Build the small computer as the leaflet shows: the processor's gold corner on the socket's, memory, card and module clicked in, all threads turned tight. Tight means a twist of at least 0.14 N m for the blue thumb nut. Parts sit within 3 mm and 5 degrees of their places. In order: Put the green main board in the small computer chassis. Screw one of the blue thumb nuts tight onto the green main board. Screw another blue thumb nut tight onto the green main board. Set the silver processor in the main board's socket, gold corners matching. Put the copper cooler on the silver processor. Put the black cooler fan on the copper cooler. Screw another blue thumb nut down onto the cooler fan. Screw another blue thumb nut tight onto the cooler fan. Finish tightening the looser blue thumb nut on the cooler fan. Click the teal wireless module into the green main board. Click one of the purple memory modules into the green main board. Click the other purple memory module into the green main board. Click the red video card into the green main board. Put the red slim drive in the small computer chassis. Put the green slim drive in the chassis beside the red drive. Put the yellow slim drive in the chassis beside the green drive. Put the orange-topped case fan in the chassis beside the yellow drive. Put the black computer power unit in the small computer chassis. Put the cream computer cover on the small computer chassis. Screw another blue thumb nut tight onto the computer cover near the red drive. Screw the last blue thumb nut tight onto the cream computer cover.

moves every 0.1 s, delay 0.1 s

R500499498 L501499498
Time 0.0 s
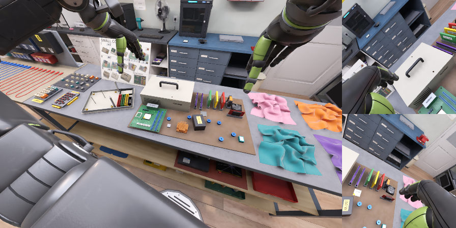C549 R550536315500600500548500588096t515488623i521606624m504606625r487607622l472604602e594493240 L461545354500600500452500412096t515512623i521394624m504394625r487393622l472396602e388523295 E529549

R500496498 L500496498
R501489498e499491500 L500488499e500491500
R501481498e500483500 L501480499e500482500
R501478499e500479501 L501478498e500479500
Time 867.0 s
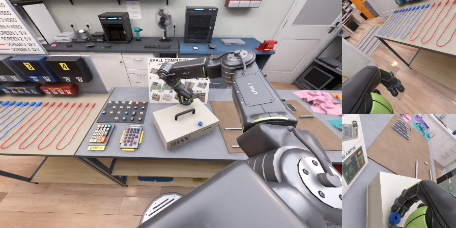C548 R519612373501600500599499486015t515528624i524559625m507558625r490540566l479539560e551540336 L357585243500600500589500455040t515480624i523426626m506426625r490460566l479461560e385559158 E472548

Rt503525492i498487495m499488494l501500497
Rt502518494i498489496m499491495r500500497
R501499499500503500500t502519494i498488496m500490495r500500497l501501497
R501499499500516500500
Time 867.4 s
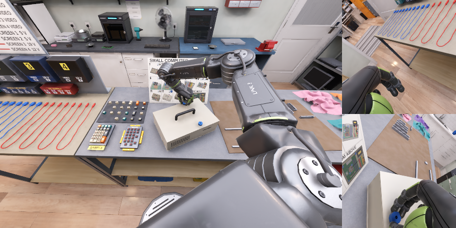C548 R519612373501600500599499484012t515530624i524558625m506556625r490540562l479539556e551540336 L357585243500600500589500455040t515480624i523426626m506426625r490460566l479461560e385559158 E472548

R501499499500531500500r500500497l500500498
R501499499500540501500r500501497l500500498
R500499499500541501500t506520493i497490496l500500498
R500499499500526500500t509520493m498488494r500501498l500501498
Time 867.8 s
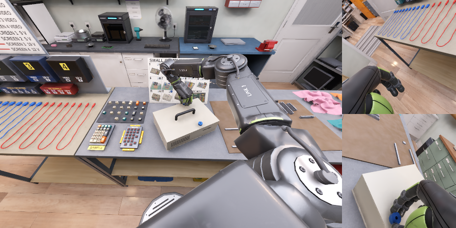C548 R519612373500600499576499435011t508531623i525556625m507559625r490541558l479540553e547545336 L357585243500600500589500455040t515480624i523426626m506426625r490460566l479461560e385559158 E472548

R500499499500509500500t512523492i497490496m498485493r500501498
Rt513526491i497488496m498483492l500501499
Rt513527489i496486494r499501499l500501499
Rt513527489i496484493m500487493r499501499
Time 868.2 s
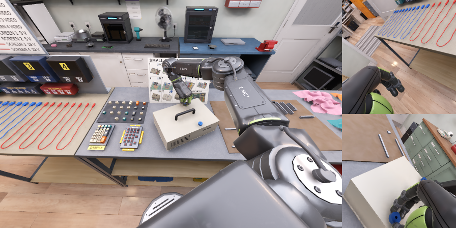C548 R519612373501600499571499429008t510532623i525558626m504553624r490542557l478541552e546546337 L357585243500600500589500455040t515480624i523426626m506426625r490460566l479461560e385559158 E472548

Rm502490494l500501499
R503499500i496483492r500501499
hold
hold
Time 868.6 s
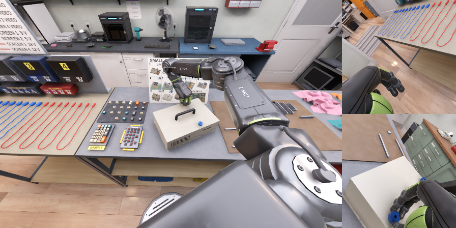C548 R519612373500600499571499430009t511532623i524559625m507554624r490543556l478542551e546546337 L357585243500600500589500455040t515480624i523426626m506426625r490460566l479461560e385559159 E472548

Rt512527489i496481492
hold
hold
R504498501501509500500t513527489
R504498501501518500500
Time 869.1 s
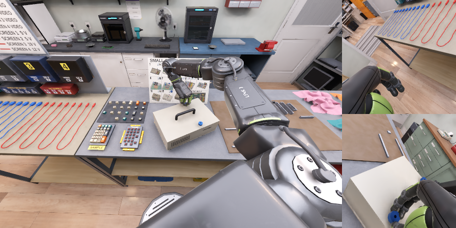C548 R519612373500600500567499426009t511532623i525558625m507554624r490543556l478542551e546546337 L357585243500600500589500455040t515480624i523426626m506426625r490460566l479461560e385559159 E472548

R504499501500522500500
R504499501500522500500t515527488
R504498501500515500500
hold
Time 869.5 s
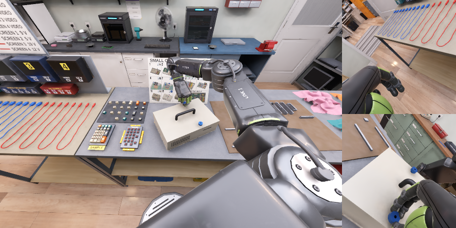C548 R519612373500600499545499411009t511532623i525558625m507555624r490543556l478542551e546548337 L357585243500600500589500455040t515480624i523426626m506426625r490460566l479461560e385559159 E472548

hold
Rt512520493i496485494m498491495
Rt505507498i498495498m499497498
Rt500499500i500501500m500501500
Rt501497500i500503500m501503500
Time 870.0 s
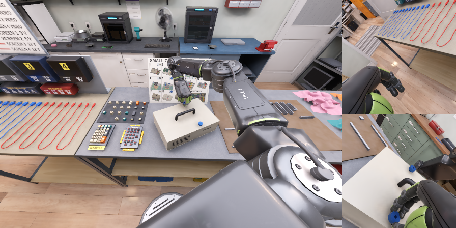C548 R519612373500600499544499410011t509531623i525559625m506556624r490543556l478542551e546548337 L357585243500600500589500455040t515480624i523426626m506426625r490460566l479461560e385559158 E472548

Rt502495500i500505500m501505500
Rt504492500i500510499m501512500r500500503l500498504
Rt505493501i499508500m500513500r500499503l500499503
Rt504499501i499504500r500498507l501498506
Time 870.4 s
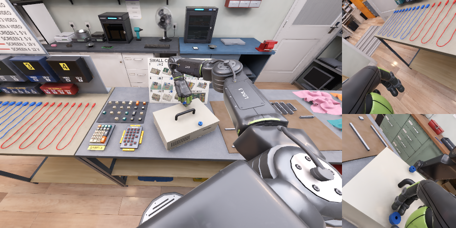C548 R519612373500600499543499410029t513523623i525568625m507567624r490542558l478540553e546548337 L357585243500600500589500455040t515480624i523426626m506426625r490460566l479461560e385559158 E472548

R501500499500498500500t502502501m499502501r500499503l501500503
R501500499500490500500i500499500m499498501r500500502l500500503e497495499
R501499499500480500500r500500502l500500502
R501498499500471500500m500498500
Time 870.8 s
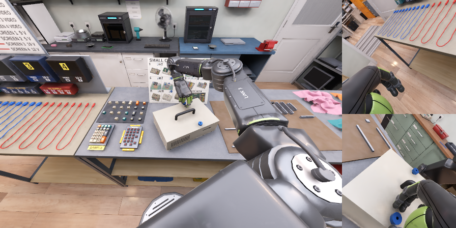C548 R520612373500600499557499418028t515525624i524568625m506569625r490541562l478540557e546546337 L357585243500600500589500455040t515480624i523426626m506426625r490460566l479461560e385559158 E472548

R502499499500465500500r500500502
R502499500500462500500r500500502l501500501
R502499500500462500500r500500502
R501499500500466500500
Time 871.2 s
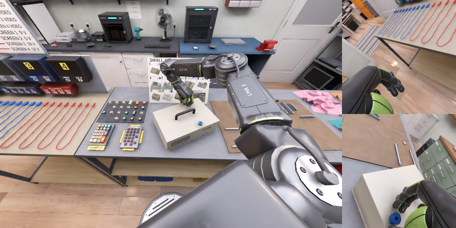C548 R520612373500600499592499461027t515525624i524568625m506568625r490541565l479540559e549541336 L357585243500600500589500455040t515480624i523426626m506426625r490460566l479461560e385559158 E472548

R501499500500474500500r500499501l500499501
R501499500500485500500
hold
hold
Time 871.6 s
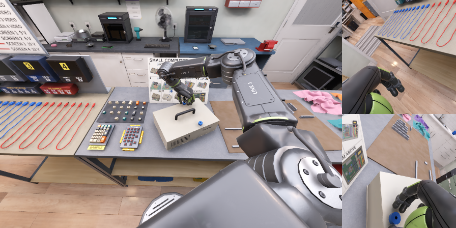C548 R520612374501600499599499486027t515525624i524568625m506568625r490540566l479539560e551539336 L357585243500600500589500455040t515480624i523426626m506426625r490460566l479461560e385559159 E472548

Rt500505500i500495500m500495500
hold
Rt500505500i500495500m500495500
Rt500499500i500495500m500495500
Ri500495500m500495500
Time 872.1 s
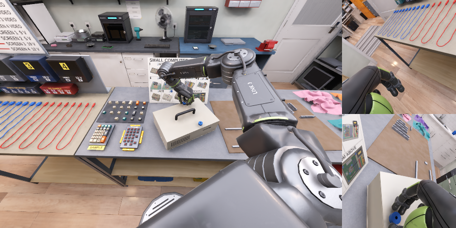C548 R519612374501600499599499485019t515528625i524563625m506562625r490540566l479539560e551539336 L357585243500600500589500455040t515480624i523426626m506426625r490460566l479461560e385559158 E472548

Ri500495500m500495500
Ri500495500m500499500
Ri500495500
Rt501507499i499497499m500497499
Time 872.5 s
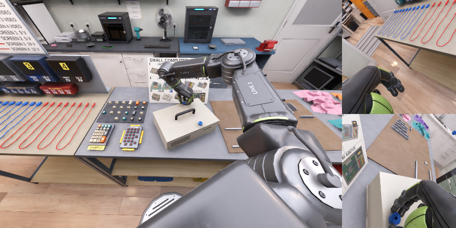C548 R520612374501600499599499485017t515526625i524557626m506559626r490540566l479539560e551539336 L357585243500600500589500455040t515480624i523426626m506426625r490460566l479461560e385559158 E472548

Rt502519495i498493497m499491496r500501498l500501498
Rt503527491i497489495m499487494r500500497l501500497
Rt502524491r500500497l501501497
R502499499500502500500t501521493m500489495r500500497l501501497
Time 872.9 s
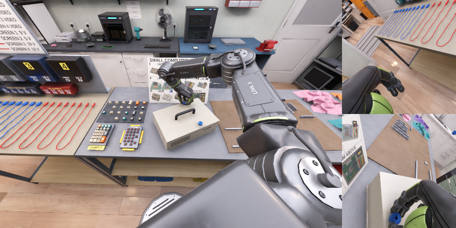C548 R520612374501600499599499485012t515529624i524557625m506558625r490540564l479539558e551539336 L357585243500600500589500455040t515480624i523426626m506426625r490460566l479461560e385559158 E472548

R502499499500516500500r500500497
R501499499500532500500i498490496r500500497l500500498
R501499499500540501500r500500497l500500498
R500499499501540501500t505521493l500500498
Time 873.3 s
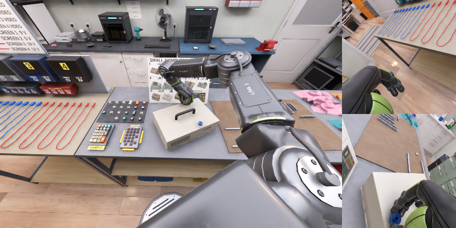C548 R520612374501600499589499454012t511530624i524555625m507558626r490540560l479540555e548543336 L357585243500600500589500455040t515480624i523426626m506426625r490460566l479461560e385559158 E472548

R500499498500525500500t508521493m498488494r500501497l500501498
R500499498500509500500t512523492i497491496m498485493l500501498
Rt514526491i497491496m498484492
Rt515529489i497489495m498482491r499501499l500501499
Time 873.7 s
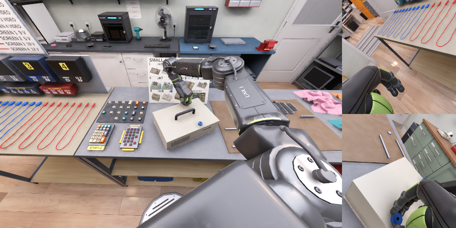C548 R520612373501600499570499429010t507531623i524554624m507559626r490541557l478541552e546545336 L357585243500600500589500455040t515480624i523426626m506426625r490460566l479461560e385559158 E472548

R500498498500501501500
R500498498500508501500t516529488m499483491r500502499
R500499497500516500500t517529488m502485492
R499498497500521500500
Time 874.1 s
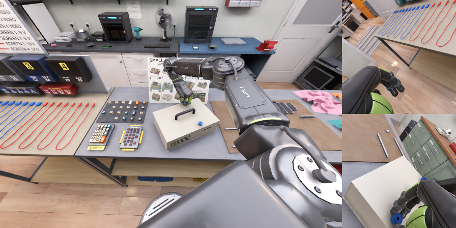C548 R520612373500600500564499423009t508531623i524554624m502557625r490542556l478542551e546546336 L357585243500600500589500455040t515480624i523426626m506426625r490460566l479461560e385559158 E472548

R499498498500521500500
R500499498500513501500t517529488i496488494m500483491
hold
Rt519529488i496486494
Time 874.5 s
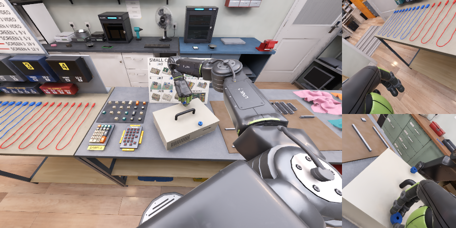C548 R520612373500600499544499410010t508531623i524555625m505558625r490543556l478542551e546548336 L357585243500600500589500455040t515480624i523426626m506426625r490460566l479461560e385559158 E472548

hold
Rt512521493i497487495m500491495
Rt502508498i498495498m501500500
R504499501t497499500i499500500m500505502
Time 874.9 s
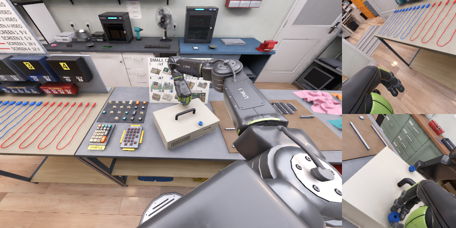C548 R519612373500600499544499410009t512531624i524558626m505553623r490543556l478542551e546548337 L357585243500600500589500455040t515480624i523426626m506426625r490460566l479461560e385559159 E472548

Rt498497500i500502500m500507502
Rt499495500i500504499m500508501
Rt503493500i500510499m500513500r500498504l501498502
Rt505494501i500508500m501510500r500499504l500499503
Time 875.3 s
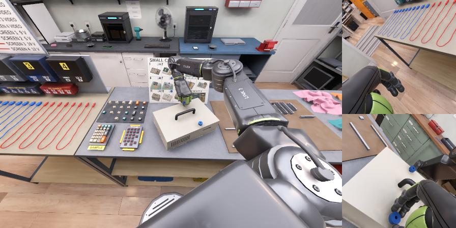C548 R519612373500600499544499410019t509527624i524561625m505561625r490543556l478542551e546548337 L357585243500600500589500455040t515480624i523426626m506426625r490460566l479461560e385559158 E472548

Rt504499500m501505500r500498507l500498506
Rt503502500
Ri500499500r499500503l500500503
R501497499i500499500r500500502l501500502
